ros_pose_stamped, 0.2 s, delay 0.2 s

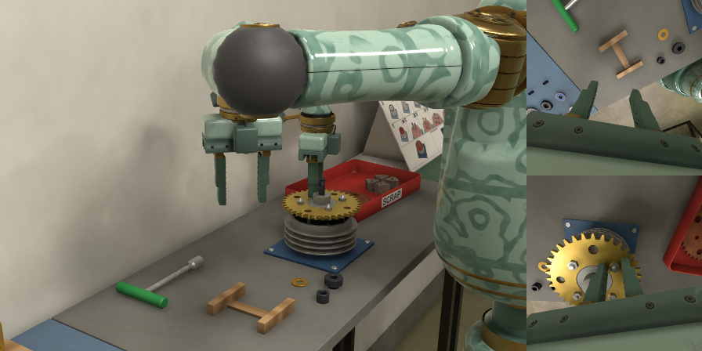R 418 -25 952, 0 -1 -100, 31 -95 0, 23. L 360 305 1052, 0 1 -100, -71 -70 0, 49. Base. Camera -196 1081 1402, 53 -79 -32, -83 -56 0
right_pose: {position: {x: 0.4182, y: -0.0248, z: 0.9516}, orientation: {x: 0.988, y: 0.155, z: -0.002, w: 0.003}}
right_gripper: {position: 0.0225}
left_pose: {position: {x: 0.3595, y: 0.3052, z: 1.0516}, orientation: {x: -0.923, y: 0.384, z: 0.002, w: 0.002}}
left_gripper: {position: 0.0493}
base: {forward: 0.0000, left: 0.0000, turn_left: 0.000}

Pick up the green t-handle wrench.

right_pose: {position: {x: 0.4177, y: -0.0249, z: 0.9811}, orientation: {x: 0.988, y: 0.157, z: -0.001, w: 0.003}}
left_pose: {position: {x: 0.4054, y: 0.2987, z: 1.0250}, orientation: {x: -0.876, y: 0.483, z: 0.002, w: 0.002}}
left_gripper: {position: 0.0323}
